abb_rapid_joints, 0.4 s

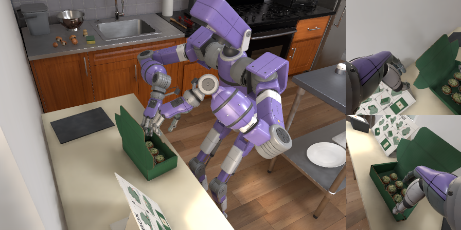R joints 81 49 -70 131 43 -70 51, 433 -54 967, 2 9 -100, 87 50 6, 82, tips 16 -3 125, 21 93 126, 4 95 125, -13 95 122. L joints 93 50 -45 119 59 -86 40, 525 152 1155, 19 -6 -98, -94 28 -20, 32, tips 15 -23 125, 21 -70 125, 4 -70 125, -13 -71 122. Torso joints 459. Base. Camera 950 753 1772, -49 -63 -60, -81 58 5
T_ROB_R: MoveAbsJ [81.4,48.6,-70.3,130.7,43.5,-69.7,51.3], vmax, fine, tool0;
T_ROB_R: g_MoveTo 82.1;
T_ROB_R: Set_thumb [15.5,-2.7,125.1];
T_ROB_R: Set_index [20.7,93.3,126.0];
T_ROB_R: Set_middle [4.0,95.5,125.4];
T_ROB_R: Set_ring [-12.5,94.8,121.6];
T_ROB_L: MoveAbsJ [93.0,49.6,-45.0,119.4,59.0,-86.3,40.0], vmax, fine, tool0;
T_ROB_L: g_MoveTo 31.6;
T_ROB_L: Set_thumb [15.1,-23.3,124.5];
T_ROB_L: Set_index [20.9,-69.8,125.2];
T_ROB_L: Set_middle [3.8,-69.9,125.2];
T_ROB_L: Set_ring [-12.6,-70.7,121.7];
Set_torso [459.0];
Set_base [0.0,0.0,0.0];

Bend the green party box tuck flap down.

T_ROB_R: MoveAbsJ [74.8,50.8,-67.3,133.7,37.5,-70.5,66.3], vmax, fine, tool0;
T_ROB_R: g_MoveTo 56.7;
T_ROB_R: Set_thumb [15.1,10.4,124.7];
T_ROB_R: Set_index [20.7,80.5,125.8];
T_ROB_R: Set_middle [4.1,82.6,125.5];
T_ROB_R: Set_ring [-12.5,82.9,121.6];
T_ROB_L: MoveAbsJ [97.7,38.3,-50.5,114.7,51.0,-93.9,48.6], vmax, fine, tool0;
T_ROB_L: g_MoveTo 31.2;
T_ROB_L: Set_thumb [15.3,-23.3,124.6];
T_ROB_L: Set_index [20.6,-70.1,125.5];
T_ROB_L: Set_middle [3.8,-69.3,125.4];
T_ROB_L: Set_ring [-12.6,-70.6,121.7];
Set_base [0.1,-0.2,0.0];
